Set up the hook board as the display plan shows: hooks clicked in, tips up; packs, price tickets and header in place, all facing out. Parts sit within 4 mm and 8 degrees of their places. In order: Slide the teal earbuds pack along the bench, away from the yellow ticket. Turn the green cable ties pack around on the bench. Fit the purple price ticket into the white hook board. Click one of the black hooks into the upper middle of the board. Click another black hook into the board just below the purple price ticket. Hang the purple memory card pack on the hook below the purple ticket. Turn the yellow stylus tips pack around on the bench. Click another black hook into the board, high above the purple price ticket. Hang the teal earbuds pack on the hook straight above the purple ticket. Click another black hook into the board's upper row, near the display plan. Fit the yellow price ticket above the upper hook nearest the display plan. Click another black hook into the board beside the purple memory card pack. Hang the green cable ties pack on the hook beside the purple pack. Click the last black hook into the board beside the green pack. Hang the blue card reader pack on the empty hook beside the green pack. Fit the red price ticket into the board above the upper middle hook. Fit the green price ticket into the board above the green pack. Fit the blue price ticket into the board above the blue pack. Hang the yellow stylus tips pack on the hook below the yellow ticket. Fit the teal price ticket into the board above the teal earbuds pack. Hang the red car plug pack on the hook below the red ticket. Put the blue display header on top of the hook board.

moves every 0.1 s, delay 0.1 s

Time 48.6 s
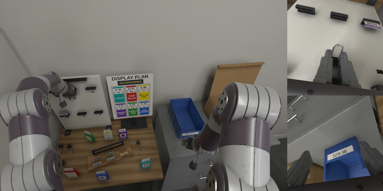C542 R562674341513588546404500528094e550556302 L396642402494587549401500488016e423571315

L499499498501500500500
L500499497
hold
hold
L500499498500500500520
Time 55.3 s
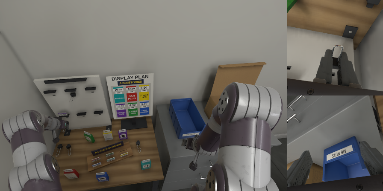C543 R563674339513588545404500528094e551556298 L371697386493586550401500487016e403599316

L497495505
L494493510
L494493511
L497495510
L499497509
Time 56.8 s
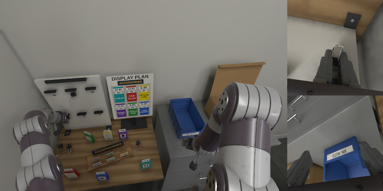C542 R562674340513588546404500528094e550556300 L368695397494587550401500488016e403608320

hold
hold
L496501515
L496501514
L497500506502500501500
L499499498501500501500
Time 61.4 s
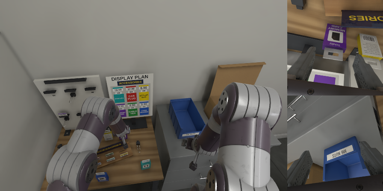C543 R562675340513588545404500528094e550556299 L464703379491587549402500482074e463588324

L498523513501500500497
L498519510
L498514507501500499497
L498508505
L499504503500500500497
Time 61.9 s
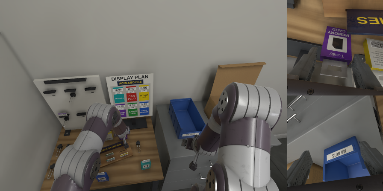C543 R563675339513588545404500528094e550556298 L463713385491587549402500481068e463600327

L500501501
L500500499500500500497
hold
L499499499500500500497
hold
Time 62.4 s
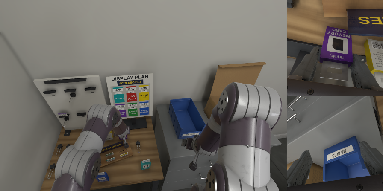C543 R563675339513588545404500528094e550556298 L463714386491587549402500481059e462602328

L499499499500500500497
hold
L500499499501500500497
hold
hold
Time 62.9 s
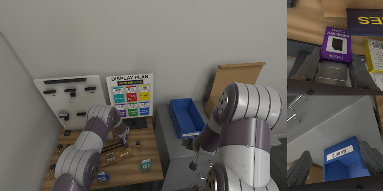C543 R563675339513588545404500528094e550556298 L463714386491586549402500481055e462602328

hold
hold
L499499499
L498499499
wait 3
L497487496
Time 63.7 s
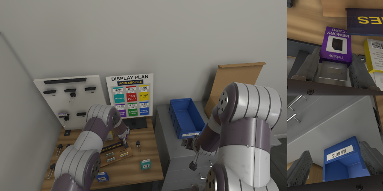C543 R563675339513588545404500528094e550556298 L463714386491586550402500481055e462602328

L493474492
L483464484
L471461475
L462462470
L456467470499501499500
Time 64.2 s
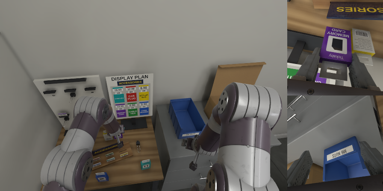C543 R562675339513588545404500528094e550556298 L454699378491586550402500482055e457588324

L449477475
L444487481498501500500
L440496487498501500500
L438503491498501499500
L438506495499501499500
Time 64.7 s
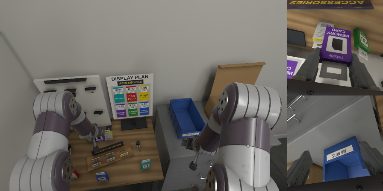C543 R563675340513588545404500528094e551556299 L427691369493587548401501484055e438576317

L438507498499501500500
L441508503
L444509507500501501500
L446509511501501501500
L447509513502501501500
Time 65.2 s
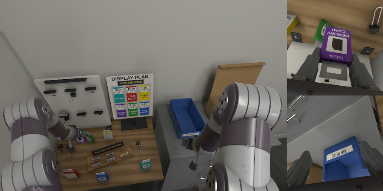C543 R563675340513588545404500528094e551556299 L396696370495588547401501487055e415583315

L448510517503500501500
L451510519503500501500
L460508517
L471505513502500502500
L485502508
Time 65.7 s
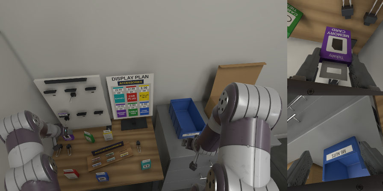C543 R563675339513588545404500528094e551556298 L373702378495587550401501488055e402597314

hold
hold
L501498500
L501498501
L500495507
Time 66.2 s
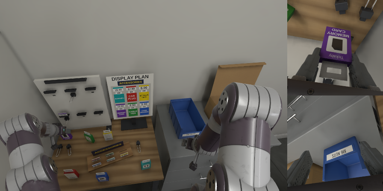C543 R563675339513588545404500528094e551556298 L370702380493586551401500488055e400600314

L500493513500500501500
L500495516
L499499516
L498502517
L498502519
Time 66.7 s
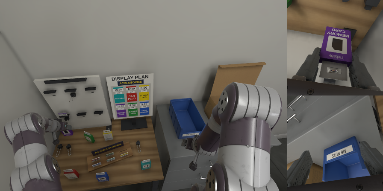C543 R563675339513588545404500528094e551556298 L369701387493586551401499488055e402603316

L498501517
L499500514
L499499509
L500500505
hold
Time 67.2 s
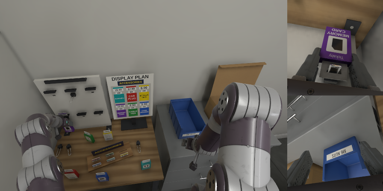C543 R563675339513588545404500528094e551556298 L368702394493586551401499488055e403611318

hold
hold
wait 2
L502498499
hold
hold
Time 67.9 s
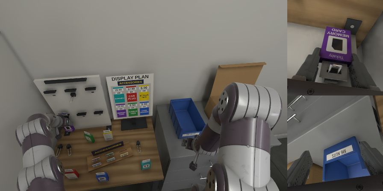C543 R563675339513588545404500528094e551556298 L369702395493586551401499488055e403612318

hold
L500499499500500500519
hold
L501499499
hold
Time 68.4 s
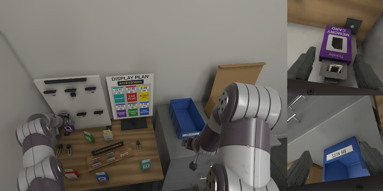C543 R563675339513588545404500528094e551556298 L369702395493586551401499488074e403612318

L501493495
L502482489
L504472485501499500497
L506469482503498500500
L508473485505496500497
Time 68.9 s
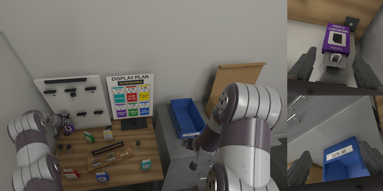C543 R563675339513588545404500528094e551556298 L370695391492585552401499487071e403603317

L508482489506494500500
L508490493505494501497
L507494494505494501500
L506495495505495501497
L506495495505495501500
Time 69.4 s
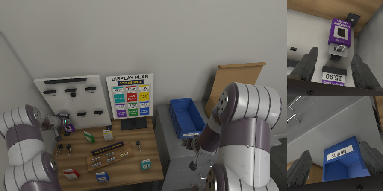C543 R563675339513588545404500528094e551556298 L373688387486579559403500477062e406590315

L506494496505494501497
L507494496506494501500
L509493496508492501497
L512491494510489501500
L518490494511483501497
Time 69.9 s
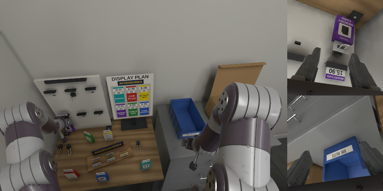C543 R563675339513588545404500528094e551556299 L377685385477572566406502465056e409586314

L526491494512477499500
L535498497510472495497
L542508501505470490500
L545516505501471486497
L545518506499474484500
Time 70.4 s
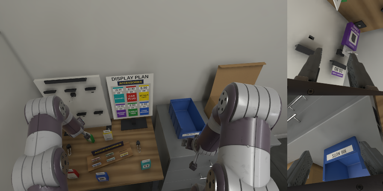C543 R563675340513588545404500528094e551556299 L394685384455566560431517429047e425584320

L542516506498476485497
L539514504497479486500
L537512503496480488500
L535511501496481489500
L537510500494481490500
